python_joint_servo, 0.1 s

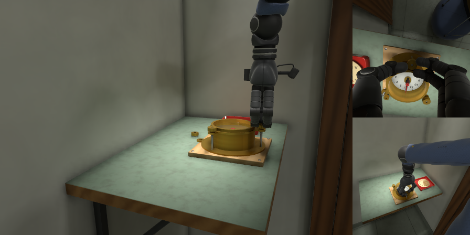R joints 131 27 -118 121 -65 26 39, 630 -72 82, 0 0 -100, -79 61 0, 14, tips 0 -19 159, 15 19 160, -15 15 161. Torso joints 450. Base. Camera 41 374 279, 92 -31 -23, -33 -94 -3
arm.servo_j([2.282, 0.464, -2.062, 2.108, -1.128, 0.458, 0.679])
arm.gripper.move(0.014)
arm.move_thumb(0.000, -0.019, 0.159)
arm.move_index(0.015, 0.019, 0.160)
arm.move_middle(-0.015, 0.015, 0.161)
torso.move(0.450)
base.move(0.000, 0.000, 0.000)

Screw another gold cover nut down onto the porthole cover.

arm.servo_j([2.263, 0.476, -2.033, 2.111, -1.159, 0.453, 1.120])
arm.gripper.move(0.000)
arm.move_thumb(0.000, -0.007, 0.151)
arm.move_index(0.015, 0.008, 0.155)
arm.move_middle(-0.015, 0.005, 0.155)
